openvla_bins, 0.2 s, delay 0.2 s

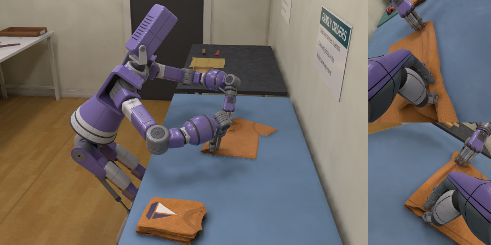R 129 122 1866, -14 89 43, 11 -42 90, 6, tips 15 36 124, 21 58 125, 4 57 125, -13 58 122. L 217 -5 2141, -9 90 43, 11 -42 90, 20, tips 15 -29 124, 21 -65 125, 4 -64 125, -12 -65 122. Base. Camera 1720, 0 -91 -42

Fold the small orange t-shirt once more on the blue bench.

139 125 122 128 130 123 16 128 128 128 128 128 128 128 128 128 128 128 128 143 128 126 127 129 124 54 128 128 128 128 128 128 128 128 128 128 128 128 128 128 128
